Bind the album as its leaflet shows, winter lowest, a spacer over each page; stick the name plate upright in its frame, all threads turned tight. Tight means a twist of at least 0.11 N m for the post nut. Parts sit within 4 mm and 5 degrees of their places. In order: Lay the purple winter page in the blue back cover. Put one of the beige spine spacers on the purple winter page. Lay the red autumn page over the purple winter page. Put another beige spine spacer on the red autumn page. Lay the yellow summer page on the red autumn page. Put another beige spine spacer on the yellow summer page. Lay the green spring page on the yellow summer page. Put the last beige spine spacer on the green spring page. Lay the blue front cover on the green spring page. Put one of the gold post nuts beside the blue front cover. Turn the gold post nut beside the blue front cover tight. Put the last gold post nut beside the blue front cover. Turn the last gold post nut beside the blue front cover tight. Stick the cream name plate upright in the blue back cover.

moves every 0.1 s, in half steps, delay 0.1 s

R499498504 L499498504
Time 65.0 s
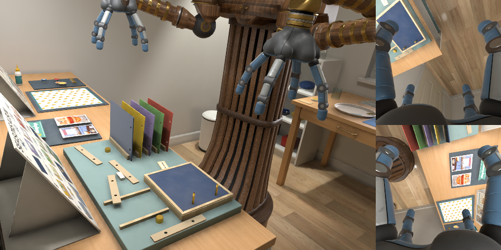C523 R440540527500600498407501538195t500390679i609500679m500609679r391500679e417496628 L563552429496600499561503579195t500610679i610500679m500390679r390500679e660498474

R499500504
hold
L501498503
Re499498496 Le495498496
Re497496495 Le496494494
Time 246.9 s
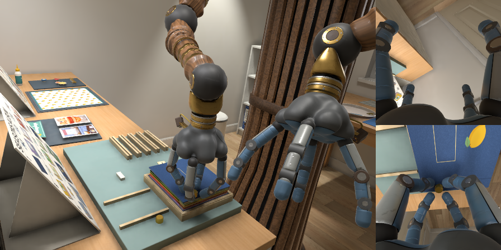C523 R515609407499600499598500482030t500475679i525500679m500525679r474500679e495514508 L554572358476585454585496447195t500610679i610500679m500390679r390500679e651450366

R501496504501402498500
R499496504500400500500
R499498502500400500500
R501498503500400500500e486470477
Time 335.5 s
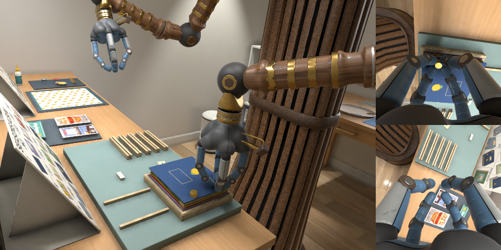C523 R436562529529587459407517469025t500477679i522500679m500522679r478500679e505533601 L532610419500600499491499400016t500517679i517499680m499482679r481501680e622502383

L502498501500570500500t500491494i485501491m501514492r516498491
L502498501500570500500t500492495i486503492m502513493r514497492
L504498501502570501500m504512493r514495492
L502496501502566501500i486506492r513493493
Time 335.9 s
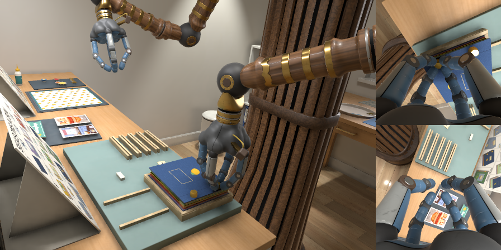C523 R436562529529587459407517469025t500477679i522500679m500522679r478500679e505533601 L532610419500600499447499415013t500516678i516497679m497483678r484504678e613491376

L502496501500540500500m506513493r513491493
L502498501500514500500i486507492r513491493
hold
Li486508492m507512494
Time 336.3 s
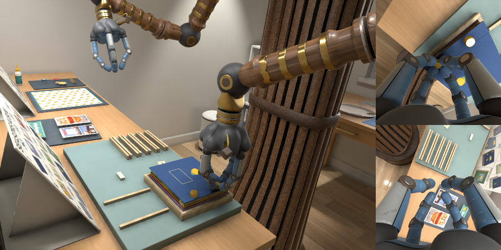C523 R436562529529587459407517469025t500477679i522500679m500522679r478500679e505533601 L531610419500600500423499437013t500516678i517497679m497483678r484502678e607485372

L504498501500504500500t500490495i483508490m507514492r515495491
L502498501500528500500t500487493i479508487m506517490r519500489e481484494
L502498501500556500500i479506487m502517490
L502498501500568500500t500486492i479501487m501517490r520501488
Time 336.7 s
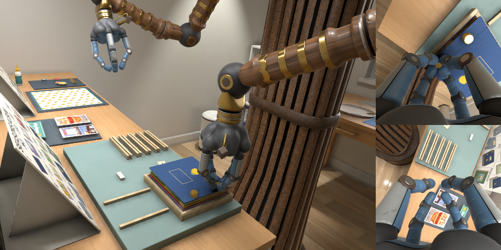C523 R436562529529587459407517469025t500477679i522500679m500522679r478500679e505533601 L532610419500600500414500449013t500517678i516503679m502484678r484498678e606483372

L502498501500568500500i480498488m501517490
L501498503500568500500i481497489m499517490r521501488
L501498503500564500500
L504500501501540498500
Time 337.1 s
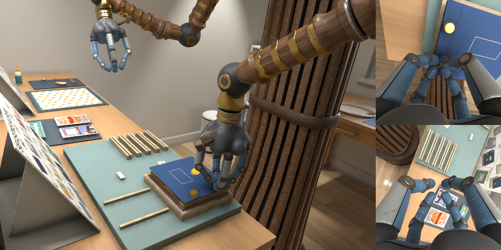C523 R436562529529587459407517469025t500477679i522500679m500522679r478500679e505533601 L532610419499600499400499498013t500516678i515503678m500483678r483502679e595473369

Lt500488493m503519489r521496487
L504500501500502500500
Le504506501
hold
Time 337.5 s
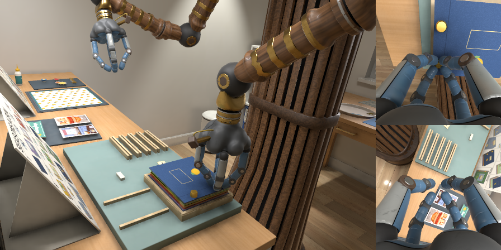C523 R436562529529587459407517469025t500477679i522500679m500522679r478500679e505533601 L532609419500600500400500510013t500516678i515502678m500483678r484503679e591469369

Li480500488r521494488
L502500501500504500500
L502500501500526500500
L502500501500550500500
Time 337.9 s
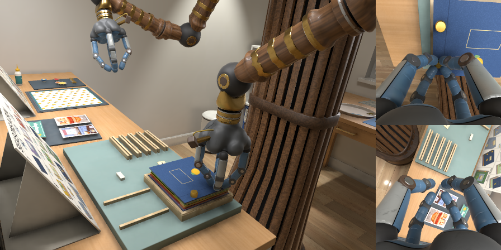C523 R436562529529587459407517469025t500477679i522500679m500522679r478500679e505533601 L532610419500600500401500514013t500516678i515501678m500483678r484503679e591470369

L502500501500560500500
L504500501500556500500t500491495i485502491m503514492r516496491
L504500501500536500500t500497498i495502497m503505497r506498497
Lt500501500i500502500m503500500r499499500
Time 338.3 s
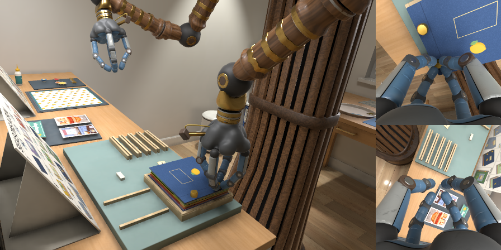C523 R436562529529587459407517469025t500477679i522500679m500522679r478500679e505533601 L532609419499600499414500552012t500516677i516497678m496483678r484505679e582462369

Lt500502500i501503500m503499500r498499500
L503498499t500502500i501502499m503498500r497498500
L502496501t500502500i501502499m501498500r497499500
L502496501t500506500i506501500m501494500r492498500
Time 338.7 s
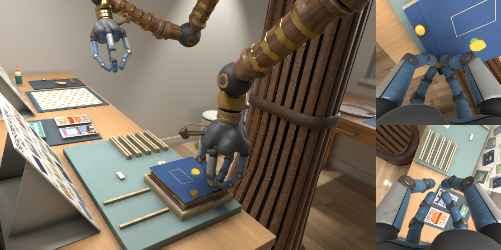C523 R436562529529587459407517469025t500477679i522500679m500522679r478500679e505533601 L532609419500600500416500554017t500518678i518499679m499481678r481504679e581461369

Lt500509500i510501500m501492500r490498500
Lt500507501i509500500r492497500
L502498501t500504501i505500500r496498500
hold
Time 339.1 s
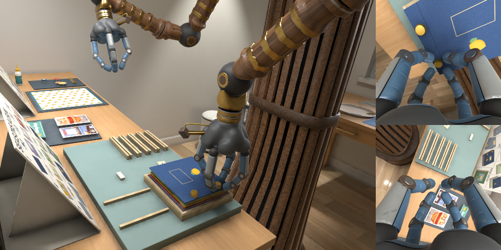C523 R436562529529587459407517469025t500477679i522500679m500522679r478500679e505533601 L532609419500600500416500554033t500527678i527500678m500474678r473501679e581461369

L502496501r500499500
L502478501500496500500
L499460502500490500500t500503500i503500500m500496500r497499500
L491462514500478500500t500505500i505500500m500495500r495500500
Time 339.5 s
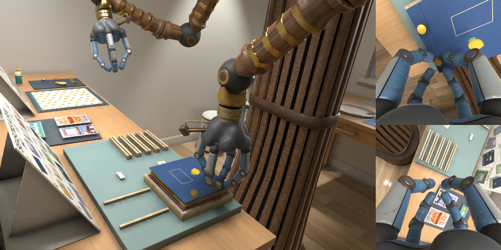C523 R436562529529587459407517469025t500477679i522500679m500522679r478500679e505533601 L532606419500600500414500552035t500528679i527500678m500473678r472500679e581460369

L481478526500466500500r496500500
L469490538500456500500
L460496546500448500500
L459496550500446500500
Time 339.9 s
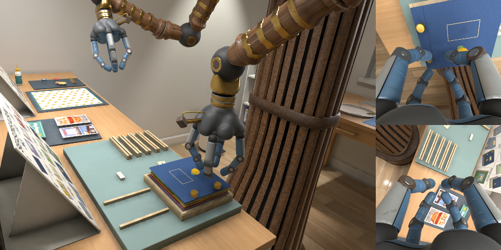C523 R436562529529587459407517469025t500477679i522500679m500522679r478500679e505533601 L527601424500600500405500531044t500532679i532500678m500468678r468500679e582462369

L459496548500446500500
L459498548500446500500
L459498548500446500500
L459496550499446502500
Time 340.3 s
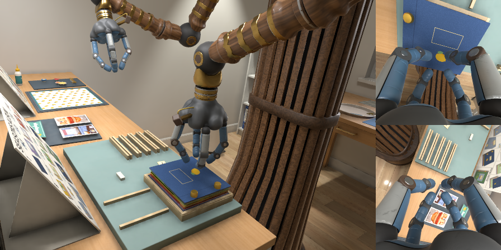C523 R436562529529587459407517469025t500477679i522500679m500522679r478500679e505533601 L516601436501600500401501484044t500532679i532500678m500468678r468500679e580473374

L459496550499446502500
L459498548499444502500
L459498548499446502500
L459498548500446500500
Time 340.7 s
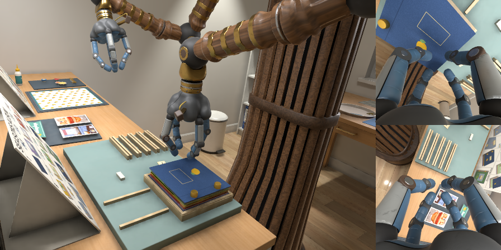C523 R436562529529587459407517469025t500477679i522500679m500522679r478500679e505533601 L507600447500600500417500444044t500532679i532500678m500468678r468500679e576485381

L459496548500446500500
L460498546499448502500
L463498545499450502500
L469500538499458502500
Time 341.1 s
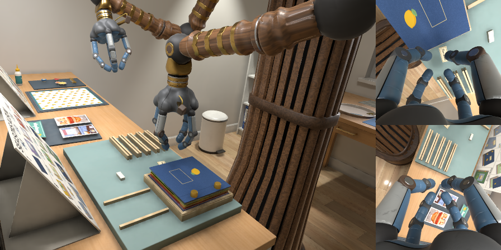C523 R436562529529587459407517469025t500477679i522500679m500522679r478500679e505533601 L497600457500600500446500416044t500532679i532500678m500468678r468500679e571495390

L476504528499468502500
L486518517499480502500
L495530509499490502500
L501520503
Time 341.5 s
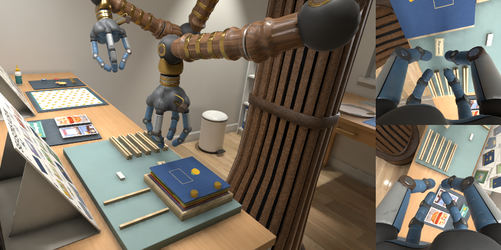C523 R436562529529587459407517469025t500477679i522500679m500522679r478500679e505533601 L492603463500600500466500406044t500532679i532500678m500468678r468500679e568502397

hold
hold
hold
L501520498500500500500
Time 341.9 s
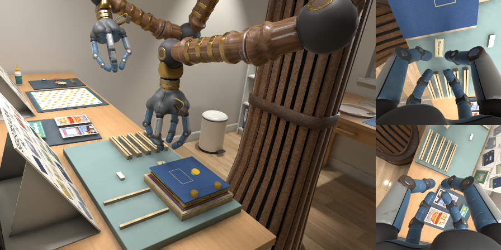C523 R436562529529587459407517469025t500477679i522500679m500522679r478500679e505533601 L492605463500600500466500406044t500532679i532500678m500468678r468500679e568503398

L499540497
L499550497
L499550497
L503544499
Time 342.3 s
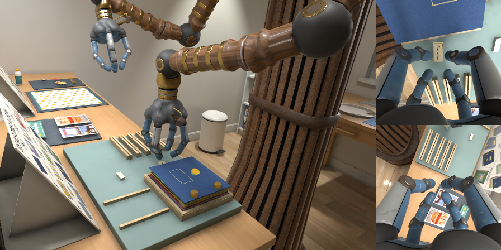C523 R436562529529586459407517469025t500477679i522500679m500522679r478500679e505533601 L491612462500600500466500406044t500532679i532500678m500468678r468500679e568506401

L503536499
L502528501
L504520499
L503510499
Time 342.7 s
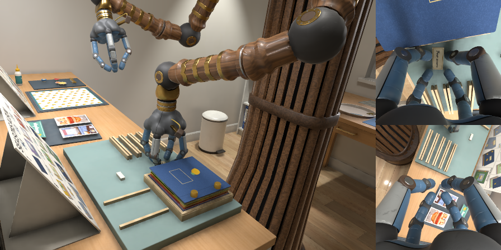C523 R436562529529587459407517469025t500477679i522500679m500522679r478500679e505533601 L491622462500600500466500406044t500532679i532500678m500468678r468500679e568509405

hold
Li500500501
Lt500498500i499500501m500502500r502500500
Lt500496500i496500500m500504500r504500500
Lt500495500i495500500
Lt500495500m500504500r504500500
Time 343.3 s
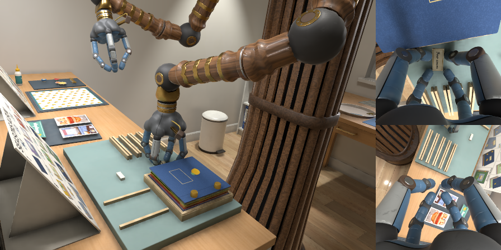C523 R436562529529586459407517469025t500477679i522500679m500522679r478500679e505533601 L491622462500600500467500406041t500531679i532499679m500469679r470500679e568509405

L502500501t500495500i495500500m500504500r504500500
Lt500495500i494500499m500504500r504500500
Lt500495500i493500499m500504500r505500500
Lt500495500i493500499m500499500r499500500
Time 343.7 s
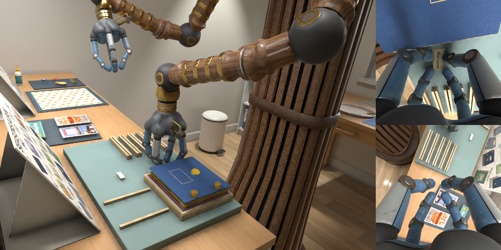C523 R436562529529586459407517469025t500477679i522500679m500522679r478500679e505533601 L492622462501600499467500406031t500524679i530500680m500474679r474500679e568509405

Lt500495500i495500500m499499500r499500500
Lt500498498i496501498m499504498r504500498
L502500501t500497497i494501496m499508497r507500497
L502490501
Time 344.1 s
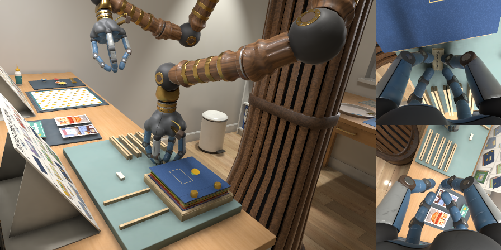C523 R436562529529586459407517469025t500477679i522500679m500522679r478500679e505533601 L491622462500600500466500406028t500522679i525499679m501474679r476500678e568509405

L502478501
L503468499i495502498
L503462499
L503448499500496500500
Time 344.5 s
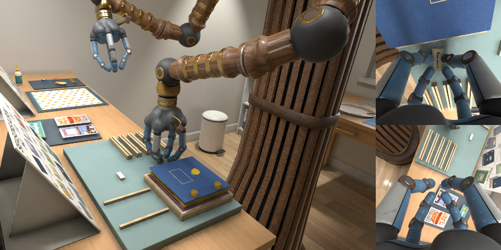C523 R436562529529586459407517469025t500477679i522500679m500522679r478500679e505533601 L491617462500600500466500406026t500522678i524498678m502476678r477502678e568508404

L506434496501494498500
L515432471501492498500
L526442445500490500500e534470452
L537462424500488500500e550474449
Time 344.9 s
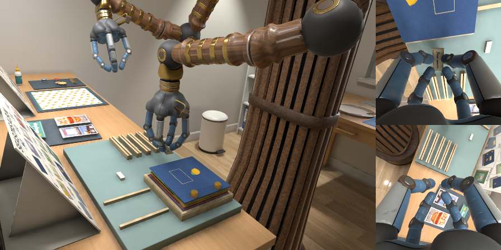C523 R436562529529586459407517469025t500477679i522500679m500522679r478500679e505533601 L493604458500600500471500404026t500522678i524498678m502476678r477502678e571504398

L543480411501486498500e561480452
L542490408501486498500e563484459
L540494416500488500500e557482466
L533504437500490500500
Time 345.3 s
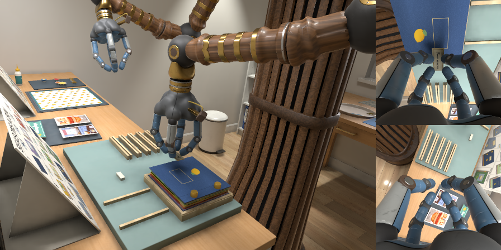C523 R436562529529586459407517469025t500477679i522500679m500522679r478500679e505533601 L501599439500600500481500402026t500522678i524498678m502476678r477502678e584499387

L521514454
L512524475501496498500
L506526489
L503518499498500499500
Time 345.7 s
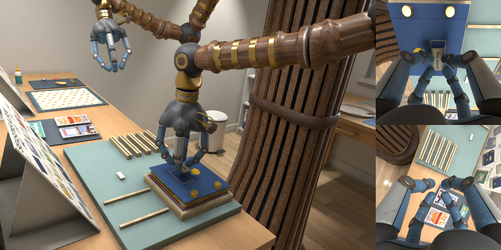C523 R436562529529587459407517469025t500477679i522500679m500522679r478500679e505533601 L505603431500600501486501401026t500522678i524498678m502476678r477502678e592498384

hold
hold
hold
L504508499498502499500
L504518499497506497500
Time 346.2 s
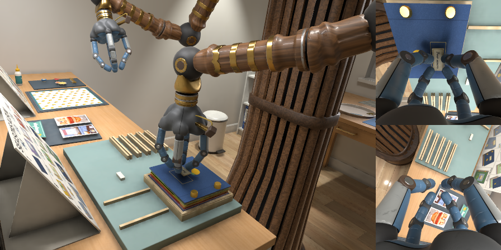C523 R436562529529587459407517469025t500477679i522500679m500522679r478500679e505533601 L505605431500600500485500401026t500522678i524498678m502476678r477502678e592499384

L504518499
L503514499
L502512501
L504512501
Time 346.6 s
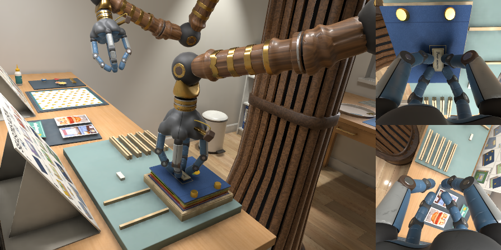C523 R436562529529587459407517469025t500477679i522500679m500522679r478500679e505533601 L505609430502600498483499402026t500522678i524498678m502476678r477502678e590500385

hold
hold
Lt500501499i499503499m498501499r501497499
Lt500508500i506503500m498494500r494497500
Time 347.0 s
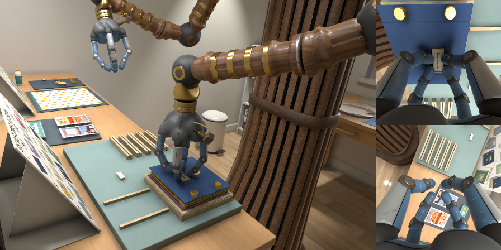C523 R436562529529586459407517469025t500477679i522500679m500522679r478500679e505533601 L505610430501600498483499402025t500522678i524497678m502476678r477503678e590500386

Lt500512501i510502501m498489501r489497501
Lt500512501i511502501m498488501r488497501
Lt500508501m499489502r489499502
L502502501t500505501i503500500m499491502r491499502
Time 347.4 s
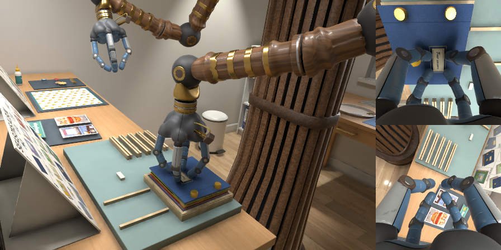C523 R436562529529587459407517469025t500477679i522500679m500522679r478500679e505533601 L505610430502600498483499402045t500533678i533500679m500469678r469500677e590501386

Lt500501500m499493502r493500502
Lm499493502r493500502
Lr494500502
L502502501500502500500
Lm500495502
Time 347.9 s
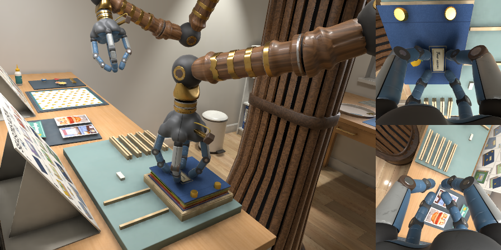C523 R436562529529587459407517469025t500477679i522500679m500522679r478500679e505533601 L505610430501600499483499402051t500535679i535500679m500465678r465499678e590501386

L504500501498500499500m500496502r496500502
L504496501t500499500
L502492501m501497502r497501502
L502486501m501499501
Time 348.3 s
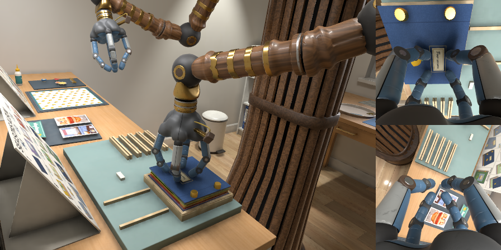C523 R436562529529587459407517469025t500477679i522500679m500522679r478500679e505533601 L505609430501600498482498402054t500535678i535500679m499461680r462500680e590500386

L502484501m500503499r503500499
L502488501m500504498
Lr504500498
Lm500502499
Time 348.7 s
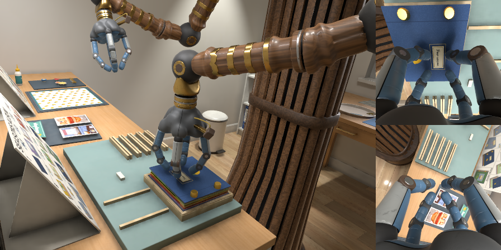C523 R436562529529586459407517469025t500477679i522500679m500522679r478500679e505533601 L505607430502600498482498402051t500534678i535500679m500463679r463500679e590499385

Lr502500500
Lt500498500i498500500m500502500r502500500
L505498497t500493500i492500500m500508500r508500500
L506498496t500489500i489500500m500511500r512500500
L506500496t500489500i488500500m500512500r512500500
L506500496t500489500i488500500m500512500r512500500
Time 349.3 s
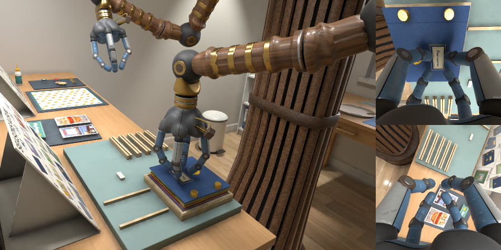C523 R436562529529586459407517469025t500477679i522500679m500522679r478500679e505533601 L506607430502600498482498402038t500528679i529500679m500470679r471500679e590499385

L506498494t500489500i488500500m500512500r513500500
L506500496t500499500i497500499m500503499r503500499
L503504497t500495498i492500496m500508496r508500496
L503510499t500497500i496500500m500505500r504500500
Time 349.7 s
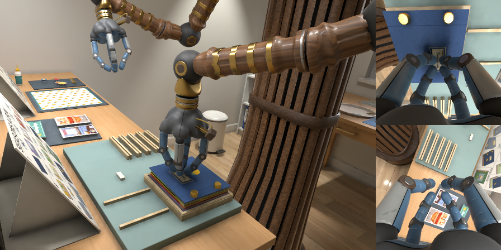C523 R436562529529586459407517469025t500477679i522500679m500522679r478500679e505533601 L506607429502600498482498402014t500516679i517500679m500483679r484500679e591499384

L502512501t500497499i496500499m500504499r504500499
L504510501t500496498i494500497m500506497r507500497
L504508501t500501500i501500500m500499500r499500500
L502508501t500498500i497500499m500503499r503500499
